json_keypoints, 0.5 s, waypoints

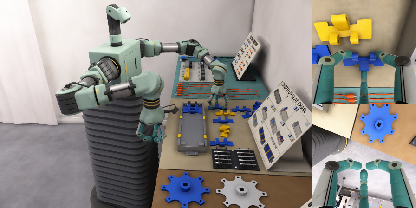R 387 -461 213, 0 0 -100, 6 -100 0, 12, tips 0 -14 132, 12 7 132, -12 7 133. L 546 270 13, 0 1 -100, -74 -67 -1, 62, tips 0 39 146, 34 -21 147, -33 -19 146. Base. Camera 698 -1261 807, -31 84 -45, 94 33 -4
{"right": {"points": [387.5, -460.7, 333.5, 386.3, -445.0, 213.5, 388.3, -476.6, 213.5], "thumb": [0.0, -14.1, 132.4], "index": [11.6, 6.9, 132.4], "middle": [-12.1, 6.7, 132.8]}, "left": {"points": [545.1, 269.0, 133.2, 515.1, 242.5, 12.9, 576.0, 297.1, 13.5], "thumb": [0.0, 38.9, 146.4], "index": [34.2, -20.7, 146.6], "middle": [-32.8, -18.8, 146.3]}, "base": [0.0, 0.0, 0.000]}

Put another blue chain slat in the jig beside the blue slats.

{"right": {"points": [387.4, -460.2, 333.7, 386.2, -444.5, 213.7, 388.2, -476.3, 213.7], "thumb": [0.0, -14.3, 132.5], "index": [11.9, 7.0, 132.6], "middle": [-12.0, 6.6, 132.9]}, "left": {"points": [545.5, 268.3, 169.9, 522.1, 247.7, 49.7, 569.8, 290.6, 50.2], "thumb": [0.0, 25.3, 143.3], "index": [17.3, -9.3, 141.6], "middle": [-18.2, -11.7, 142.2]}, "base": [0.2, 0.3, 0.000]}
